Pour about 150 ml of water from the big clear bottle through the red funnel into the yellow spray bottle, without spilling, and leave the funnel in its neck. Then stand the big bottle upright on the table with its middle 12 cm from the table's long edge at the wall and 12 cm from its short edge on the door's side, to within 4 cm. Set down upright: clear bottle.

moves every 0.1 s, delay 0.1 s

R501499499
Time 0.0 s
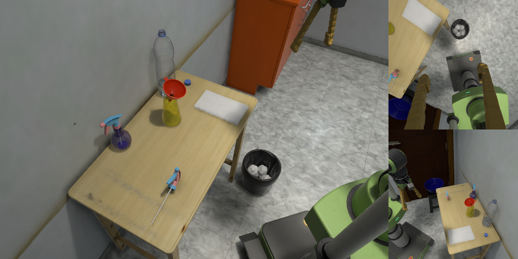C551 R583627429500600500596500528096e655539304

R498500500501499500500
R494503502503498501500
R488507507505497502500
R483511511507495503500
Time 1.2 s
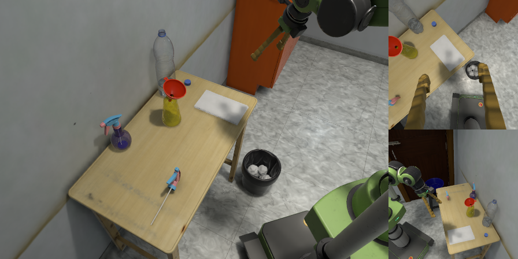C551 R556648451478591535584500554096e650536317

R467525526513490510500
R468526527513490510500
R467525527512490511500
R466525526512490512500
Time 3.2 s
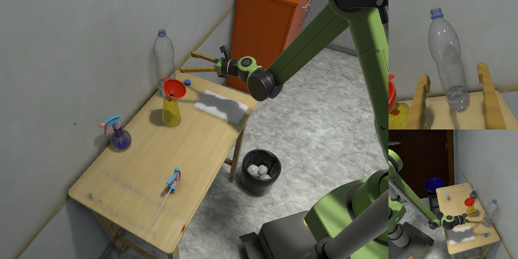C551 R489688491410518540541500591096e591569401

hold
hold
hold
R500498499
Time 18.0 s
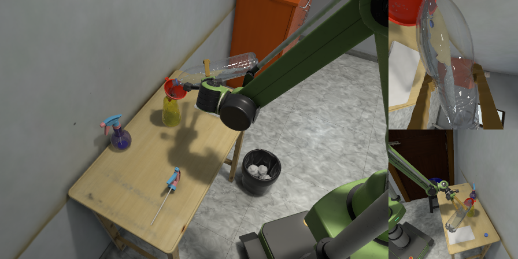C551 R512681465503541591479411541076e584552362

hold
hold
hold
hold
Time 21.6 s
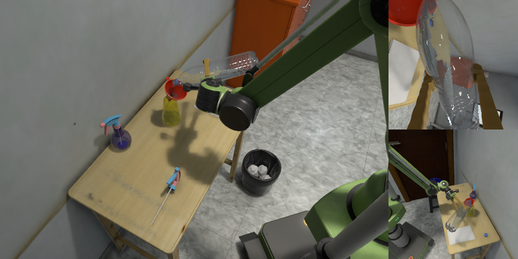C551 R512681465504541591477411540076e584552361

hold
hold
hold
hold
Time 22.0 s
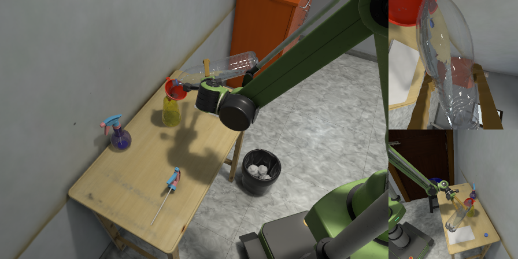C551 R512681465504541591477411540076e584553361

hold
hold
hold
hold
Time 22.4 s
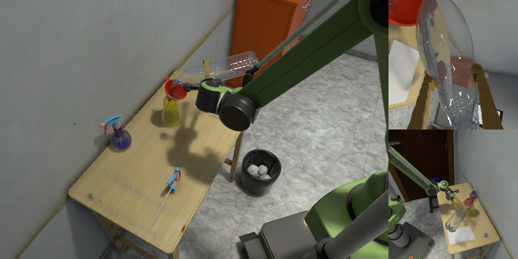C551 R512681465504541591477411540076e584553361

hold
hold
hold
hold
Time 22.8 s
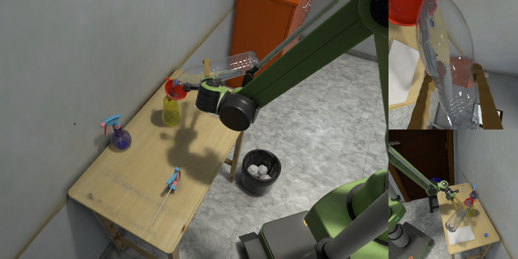C551 R512681465504541591477411540076e584552361

hold
hold
hold
hold
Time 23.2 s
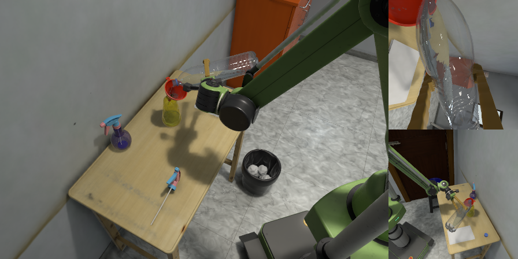C551 R512681465504541591477411541076e584552361

hold
hold
hold
hold
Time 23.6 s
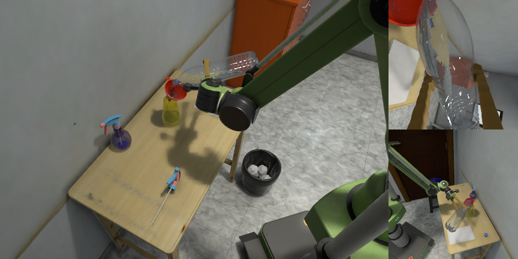C551 R512681465504541591477411540076e584552361

hold
R500499499501500502500
R500500499503500505500
R500501499505500508500
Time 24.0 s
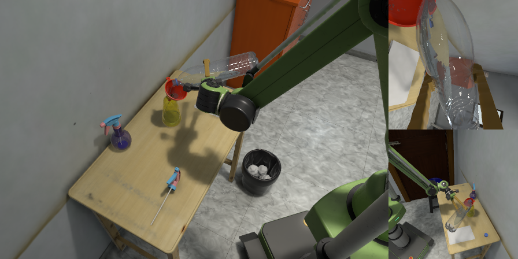C551 R512681465503540592479411539076e584553362

R500501499507500510500
R501502499509501511500
R500503499509501512500
R500503499509500512500
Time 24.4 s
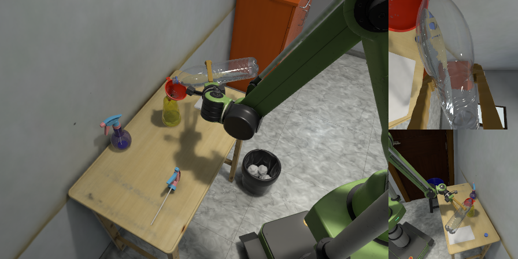C551 R512682465498529596494404529076e579556364

R501502499508500511500
R501501499506501508500
R501500499504501504500
R500499499502500501500
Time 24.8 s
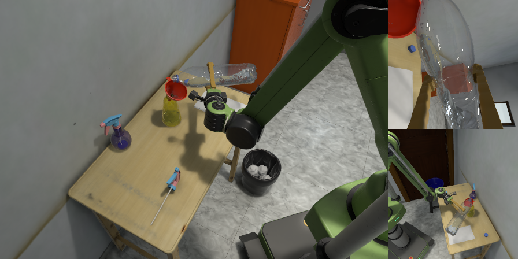C551 R512683465495518598508402519076e573561367

R500499499501500500500
hold
hold
hold
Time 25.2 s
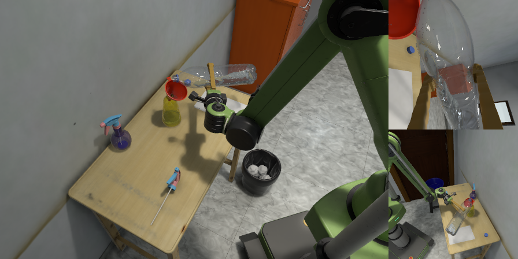C551 R512684466495517598509402517076e572562368

hold
hold
hold
hold
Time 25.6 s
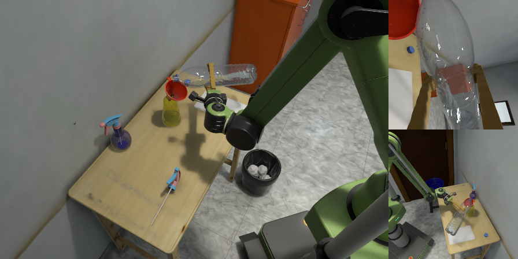C551 R512684466495517598509402517076e572562368

hold
hold
hold
hold
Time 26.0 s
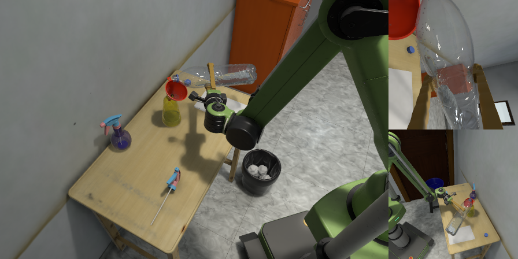C551 R512684466495517598509402517076e572562368

hold
hold
hold
hold
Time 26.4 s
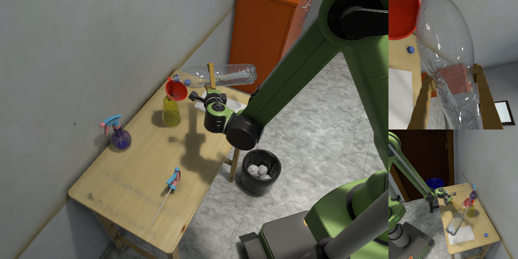C551 R512684466495517598509402517076e572562368

hold
hold
hold
hold
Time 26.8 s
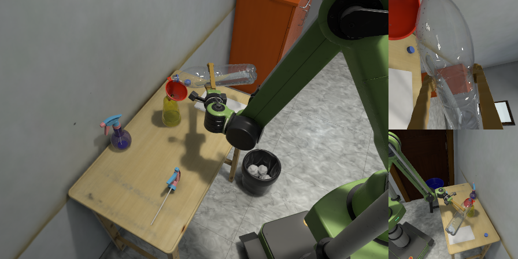C551 R512684466495517598509402517076e572562368

hold
hold
hold
hold
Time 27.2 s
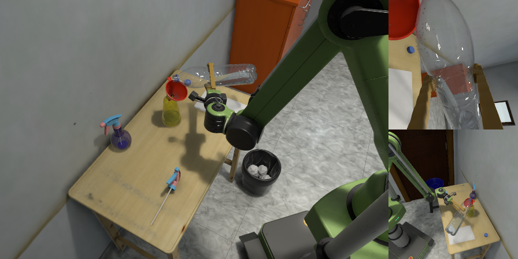C551 R512684466495517598509402517076e572562368

hold
hold
hold
hold
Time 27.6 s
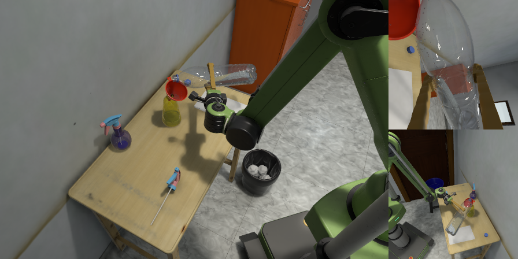C551 R512684466495517598509402517076e572562368

hold
hold
hold
hold
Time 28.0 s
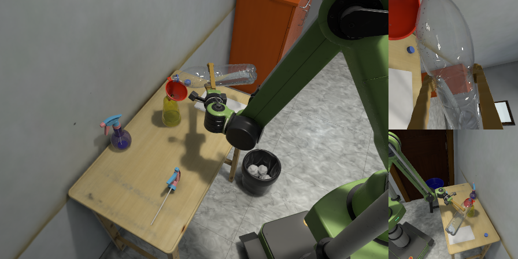C551 R512684466495517598509402517076e572562368

hold
hold
hold
hold
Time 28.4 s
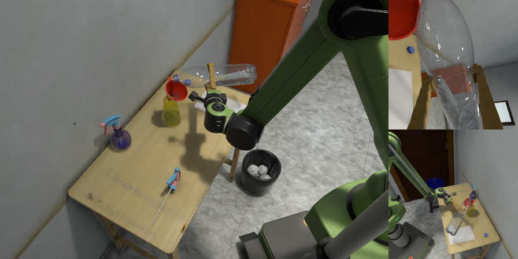C551 R512684466495517598509402517076e572562368

hold
hold
hold
hold
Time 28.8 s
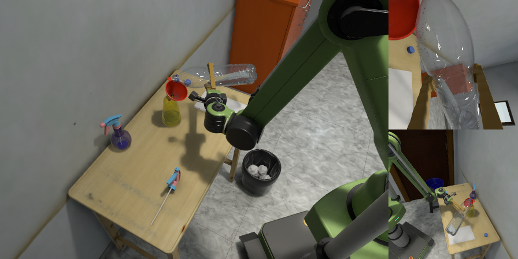C551 R512684466495517598509402517076e572562368

hold
hold
hold
hold
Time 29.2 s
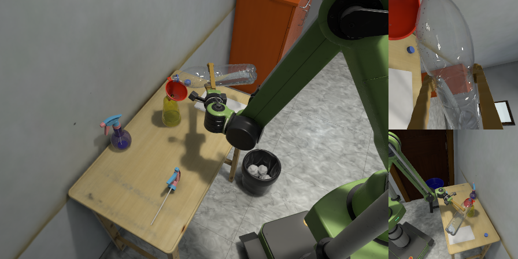C551 R512684466495517598509402517076e572562368

hold
hold
hold
hold
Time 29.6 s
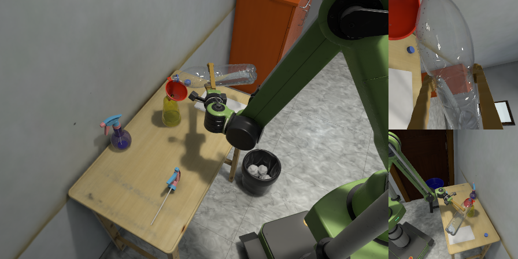C551 R512684466495517598509402517076e572562368

hold
hold
hold
hold
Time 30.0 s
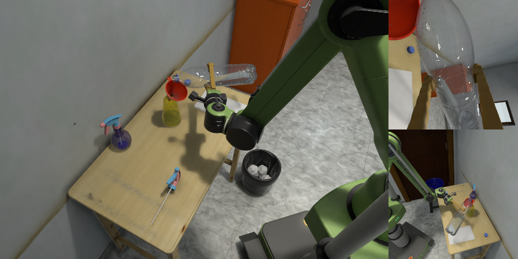C551 R512684466495517598509402517076e572562368

hold
hold
hold
hold
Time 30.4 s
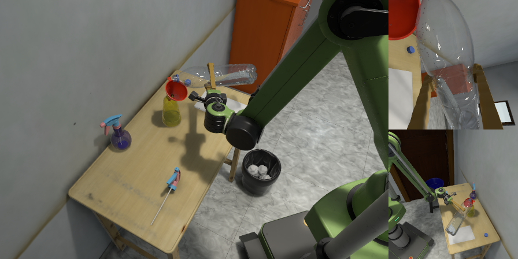C551 R512684466495517598509402517076e572562368

R498498493500499501500
R495497484499498504500
R490496472498497508500
R485495463497496511500
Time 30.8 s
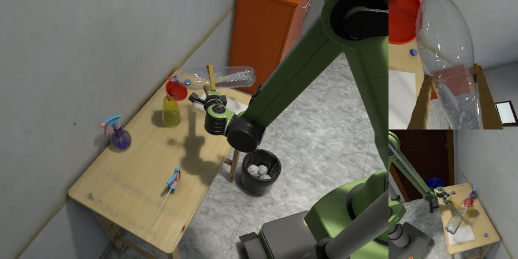C551 R511683461492518598514403519076e572561366

R479494456496495513500
R475494453495495515500
R472495453494494515500
R469495455494494515500
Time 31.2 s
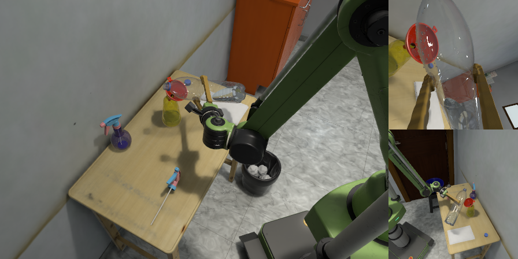C551 R500681440480523595536411529076e574556353

R466495456494494515500
R463496458494494515500
R461497460494494515500
R460497461493494515500
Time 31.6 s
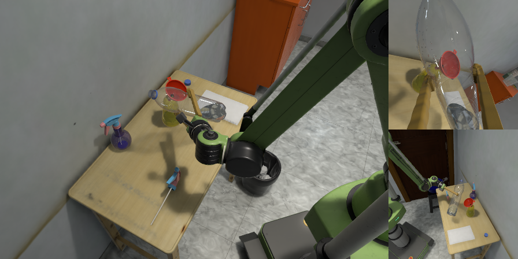C551 R486680424468525591552424539076e574555347

R458498463493494514500
R457498465493494514500
R455499467492494514500
R454499469492494514500
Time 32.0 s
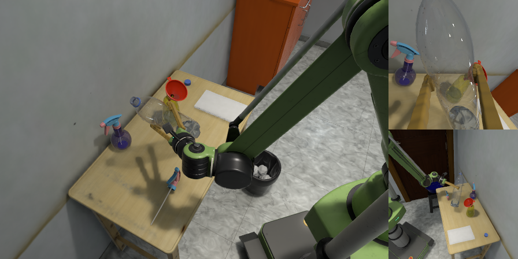C551 R468680409455527585564443551076e571556340

R453499470492494514500
R453500472492495514500
R454501474491495514500
R454502476491494514500
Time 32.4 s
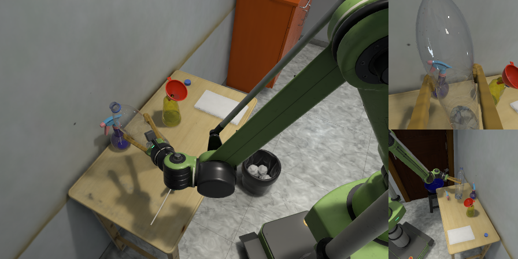C551 R448680397443526578570466562076e566559337

R456503479491494513500
R458504481491494513500
R461507483492494511500
R464511485493493508500
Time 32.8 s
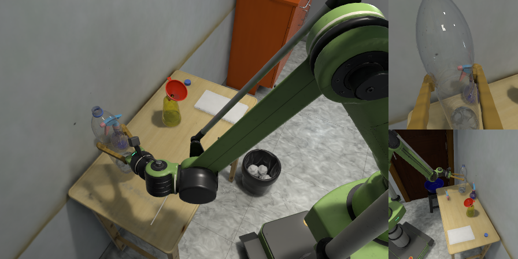C551 R429682388432524569570491571076e559565335

R470515489496493504500
R479518493498494502500
R489518496
R497516499
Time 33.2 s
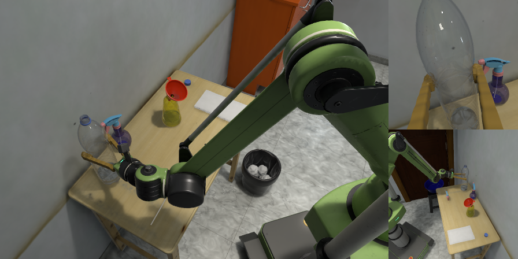C551 R417690384425523562563500577076e549574336

R500510499
R500506499
hold
hold
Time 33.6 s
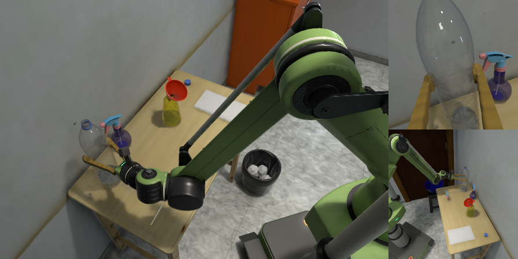C551 R417693384425522562563500577076e547576336

hold
R499503499500500500520
hold
hold
